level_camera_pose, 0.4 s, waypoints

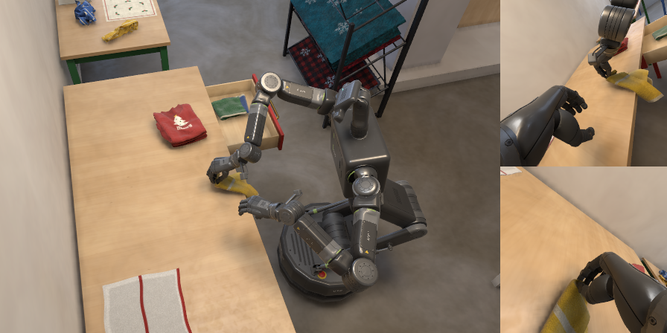R -53 1550 1141, -16 99 1, -99 -16 1, 0, tips 16 43 122, 21 57 125, 4 56 124, -13 52 122, -28 54 109. L 92 1457 929, -26 95 16, 81 31 -50, 39, tips 15 -20 124, 21 -74 125, 4 -74 125, -13 -75 122, -28 -77 109. Base. Camera 2383, 5 78 62, 100 -6 0
R487888535484599501401484501000t500500500i500500500m500500500r500500500l500500500 L523864482474595516581531450039t500500500i500500500m500500500r500500500l500500500 B500500500

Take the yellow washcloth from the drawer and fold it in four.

R477888532483599500401483499000t501514494i499489496m500498499r500501500l500501500 L522865483474595516581531449040
